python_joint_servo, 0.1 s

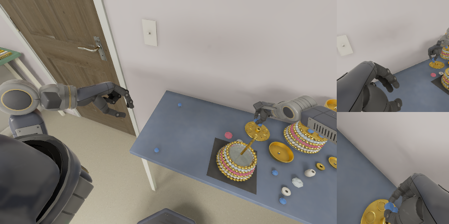R joints 36 87 -110 66 75 -37 32, 655 -209 68, -1 0 -100, 98 18 -1, 6, tips 15 32 123, 16 60 125, 7 45 62, -10 43 56, -22 42 51. L joints 88 36 -34 127 92 -101 9, 342 262 282, 17 -54 -82, -94 17 -30, 19, tips 15 -30 124, 24 -64 125, 6 -64 125, -10 -40 66, -21 -40 59. Torso joints 592. Base. Camera 106 28 629, 60 23 -76, 36 -93 0
right.servo_j([0.633, 1.510, -1.923, 1.159, 1.318, -0.637, 0.559])
right.gripper.move(0.006)
right.move_thumb(0.015, 0.032, 0.123)
right.move_index(0.016, 0.060, 0.125)
right.move_middle(0.007, 0.045, 0.062)
right.move_ring(-0.010, 0.043, 0.056)
right.move_little(-0.022, 0.042, 0.051)
left.servo_j([1.538, 0.636, -0.593, 2.221, 1.612, -1.755, 0.158])
left.gripper.move(0.019)
left.move_thumb(0.015, -0.030, 0.124)
left.move_index(0.024, -0.064, 0.125)
left.move_middle(0.006, -0.064, 0.125)
left.move_ring(-0.010, -0.040, 0.066)
left.move_little(-0.021, -0.040, 0.059)
torso.move(0.592)
base.move(0.000, 0.000, 0.000)

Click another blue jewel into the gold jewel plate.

right.servo_j([0.590, 1.451, -1.922, 1.067, 1.307, -0.605, 0.524])
right.gripper.move(0.000)
right.move_thumb(0.017, 0.047, 0.118)
right.move_index(0.019, 0.045, 0.120)
right.move_middle(0.006, 0.045, 0.063)
right.move_ring(-0.010, 0.044, 0.056)
left.servo_j([1.539, 0.636, -0.592, 2.222, 1.615, -1.756, 0.159])
left.move_little(-0.021, -0.040, 0.058)
